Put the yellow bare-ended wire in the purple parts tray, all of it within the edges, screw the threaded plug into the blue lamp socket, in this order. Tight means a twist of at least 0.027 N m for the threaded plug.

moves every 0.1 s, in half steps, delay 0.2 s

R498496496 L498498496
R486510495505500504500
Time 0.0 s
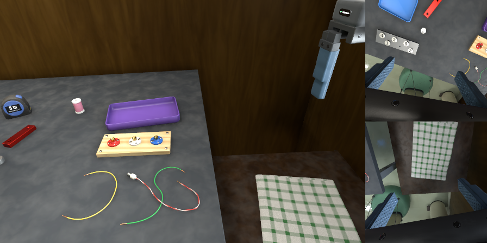C535 R563547334500600500599500517110e610503217 L387525351500600500599500517110e290487270

R468530493512500511500
R456546492516498515500
R452548491516498515500e514574495 L501496498
R449544491515498514500e505514486
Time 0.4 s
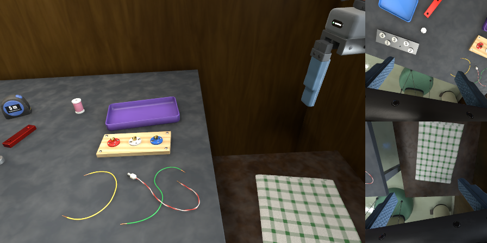C535 R559552334495600505598504517110e612510216 L387525351500600500599500517110e290487270

R449536491513500512500e501474483
R442536491512500511460e501504498
R426540492508502509460
R425538493505504506460e505620544 L500498500
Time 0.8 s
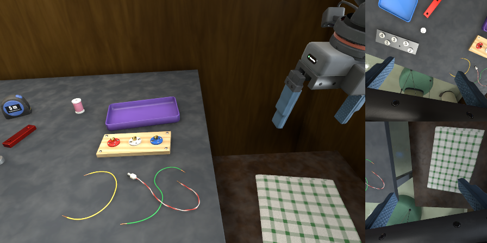C535 R548562333485598516597512519110e614515213 L387525351500600500599500517110e290487270

R446526494502504504460e496664555
R461510498500502500460e487678563
R466504495498502499460e480654560
R462500494498502499460e474622561
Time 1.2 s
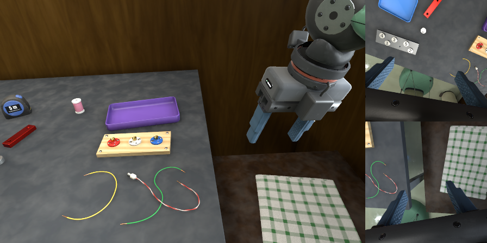C535 R534569333481596519597515517070e614531218 L388525351500600500599500517110e291487271

R464504495498502499480 L495496496
R467504497497504498500
R454506498497504498500
R427512497494506495500 L500498497
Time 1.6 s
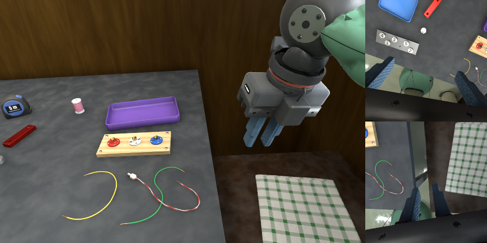C535 R527570333483597518598515515022e611553227 L387525351500600500599500517110e290488270

R404516497492508494500
R390516499490510493500
R386518498490510493500
R384518497490510493500
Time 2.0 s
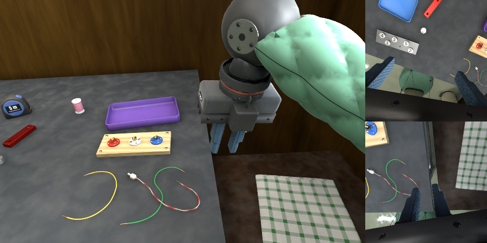C535 R511573333487598514599512509022e602570243 L387525351500600500599500517110e291488270

R385518496490510493500e409548599
R386520498490510493500e427510590
R391524498492510494500e446474577
R398534498492510494500e455460569
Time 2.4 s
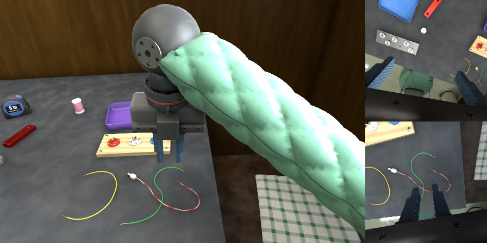C535 R486578333493600507600506501022e583582266 L387525351500600500599500517110e290487270

R408542498494508495500e460458560
R428548498495506496500e473464542
R447546497497506498500e479470531
R467536497497504500500e491472518
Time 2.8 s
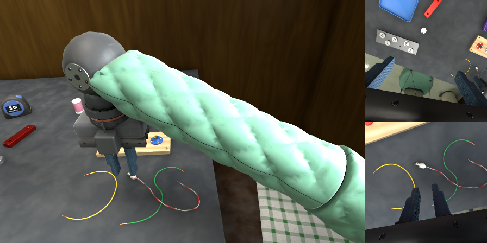C535 R465586333499600502600501494022e573574281 L387525351500600500599500517110e291487270

R481524498e497478510
Re499490504
R497500498500500500500
hold
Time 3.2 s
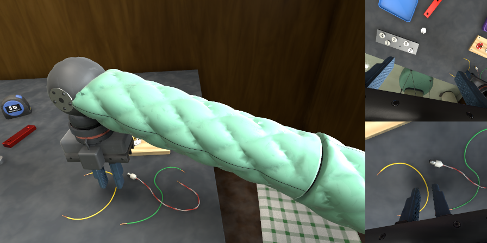C535 R458594333500600500600500492022e571568285 L387525351500600500599500517110e291487270

hold
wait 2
R498494496
hold
hold
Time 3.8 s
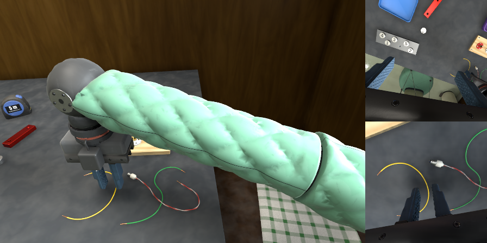C535 R458594333500600500600500492022e571567285 L387525351500600500599500517110e291487270

R500496497
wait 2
R500508497
R502522494
R502526494
R501516496
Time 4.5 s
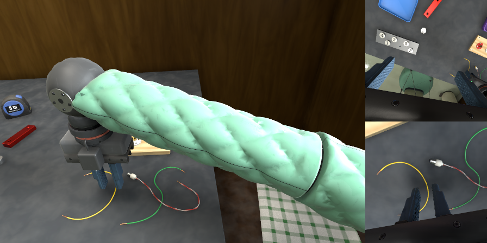C535 R458594333500600500600500492022e571567285 L387525351500600500599500517110e291487270

R500510497
R498504499
R498502499
hold
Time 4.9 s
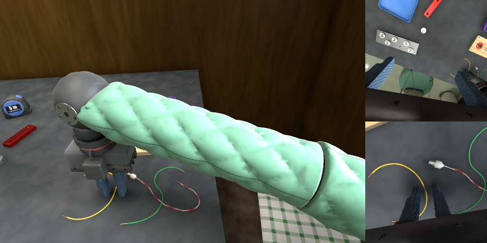C535 R459599332500600500600500492022e572569284 L387525351500600500599500517110e291487270

hold
hold
R498500499500500500478
hold
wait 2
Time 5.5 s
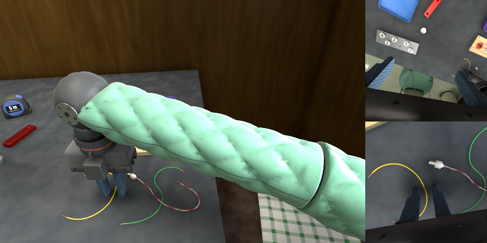C535 R459599332500600500600500492022e572569284 L387525351500600500599500517110e291487270

R498494496
R494470498
R490440497e489462522
R488426499e492444524
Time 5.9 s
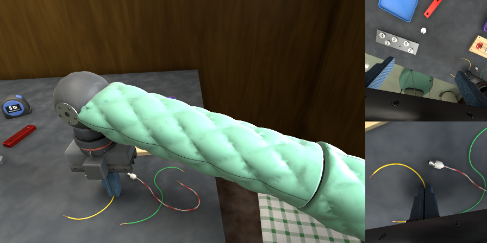C535 R459599332500600500600500492000e572569284 L387525351500600500599500517110e291487270

R488424499e492432524
R490428497e491436521
R491428498e488450519
R491438498e488462516
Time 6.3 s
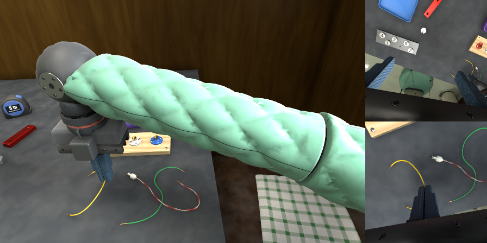C535 R457586332500600500600500492000e571558288 L387525351500600500599500517110e291487270

R491448498e493456512
R494462498e489468512
R496474499e491486508
R497488498
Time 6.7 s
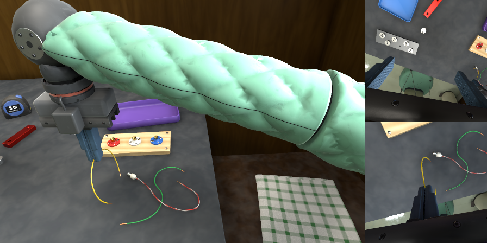C535 R455573332500600500600500492000e570547290 L387525351500600500599500517110e291487270

hold
R498496499
hold
hold
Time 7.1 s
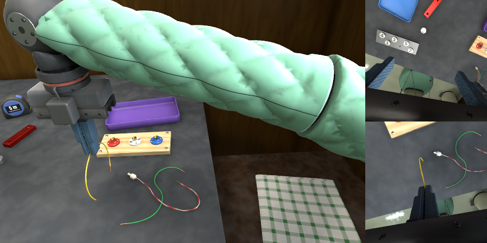C535 R455570332500600500600500492000e570544291 L387525351500600500599500517110e291487270

hold
hold
R498498496
hold
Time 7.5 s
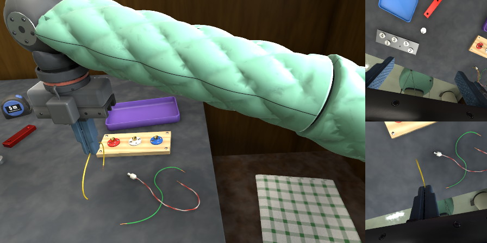C535 R455570332500600500600500492000e570544291 L387525351500600500599500517110e291487270

hold
hold
R505488549500528500500
R513482598500554500500
